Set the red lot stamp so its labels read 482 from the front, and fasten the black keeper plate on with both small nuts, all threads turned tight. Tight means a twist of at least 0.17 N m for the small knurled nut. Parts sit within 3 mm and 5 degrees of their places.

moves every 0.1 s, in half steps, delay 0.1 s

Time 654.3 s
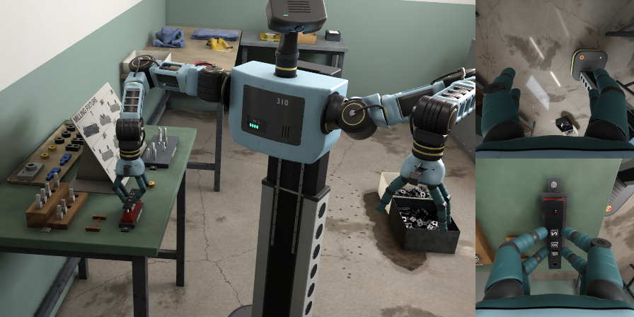C525 R427702605500600498600499496018t519483629i519516630m481517630r481483630e427623678 L601640493500600500415500553112t519566631i519434631m481434631r481566631e643589557

R501516502
R501510502
R501506502
hold
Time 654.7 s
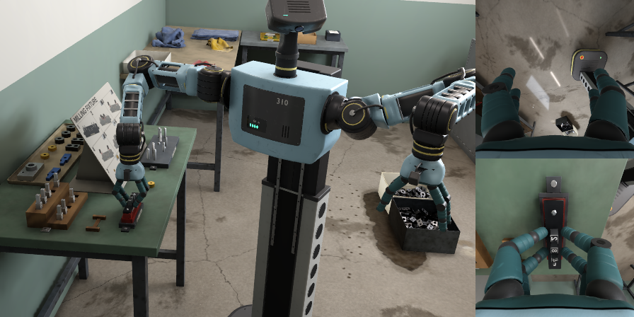C525 R427705605500600498600499496018t519483629i519516630m481517630r481483630e426623678 L601640493500600500415500553112t519566631i519434631m481434631r481566631e643589557

hold
hold
R500500503t500511496i500479490m500478489r500523489
Rt500504499i500493497m500492497r500508497
Rt500499500i500501500m500501500r500499500
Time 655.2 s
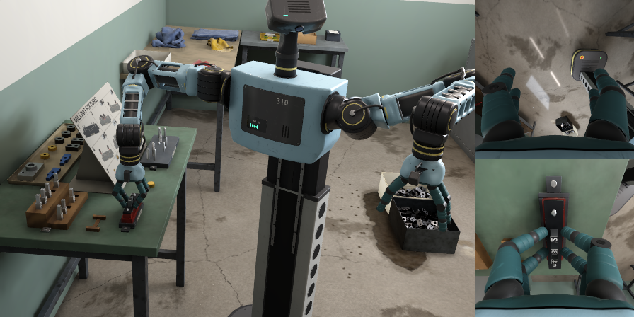C525 R427706605500600498600500496019t519482630i519517630m481517630r481482630e426623678 L601640493500600500415500553112t519566631i519434631m481434631r481566631e643589557

Rt500497500i500503500m500503500r500497500
Rt500496500i500504500m500504500r500496500
R501500502
Rt500499500i500503500m500503500r500497500
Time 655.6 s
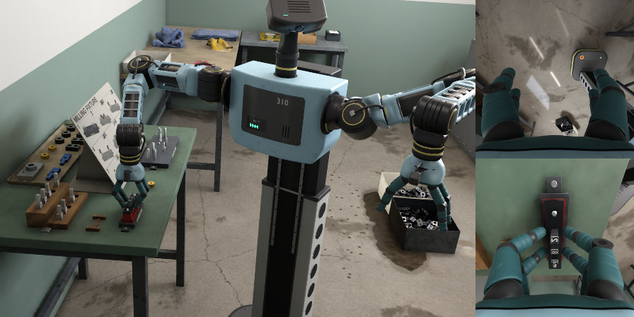C525 R427706605500600498600500496027t519478630i519521630m481521630r481478630e426623678 L601640493500600500415500553112t519566631i519434631m481434631r481566631e643589557

Rt500498500i500504500m500504500r500497500
R501496502t500498501i500504501
R501480502t500497501r500498501
R501460502m500502501r500498501
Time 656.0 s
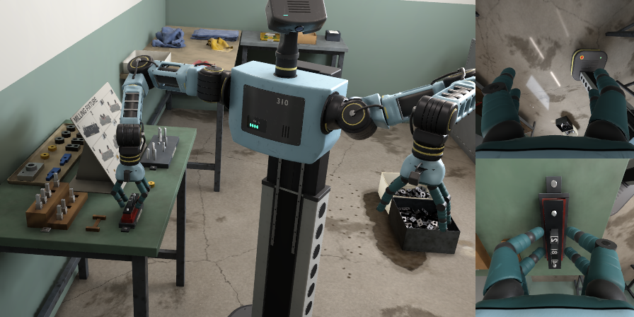C525 R427705605500600498600500496032t519476630i519524631m481524630r481476630e427623678 L601640493500600500415500553112t519566631i519434631m481434631r481566631e643589557

R502434493
R505416481
R508412454
R511418429
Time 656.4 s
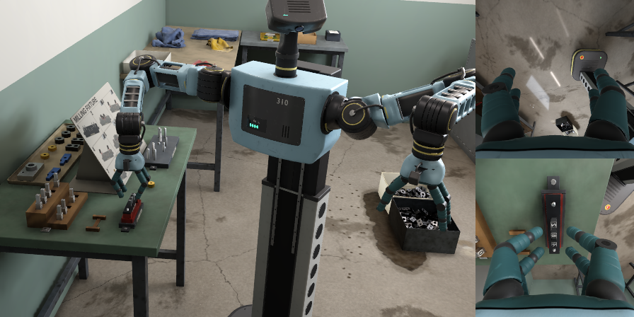C525 R427692602500600498600500496034t519475631i519525631m481526631r481475631e427622678 L601640494500600500415500553112t519566631i519434631m481434631r481566631e643589557

R514428409
R514434406e460464405 Le500500500
R513440415
R511448432
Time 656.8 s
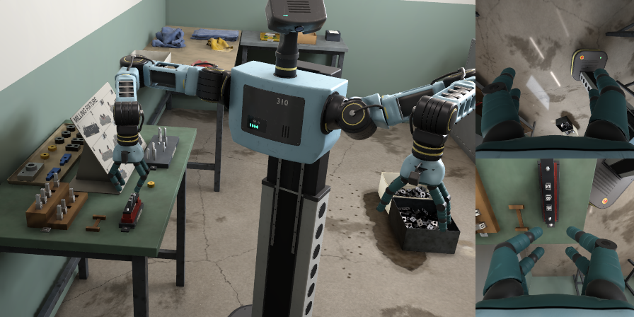C525 R430679585500600499600500496034t519475631i519525631m481526631r481474631e420617663 L601640493500600500415500553112t519566631i519434631m481434631r481566631e643589557

R509468458
R505484481
hold
hold
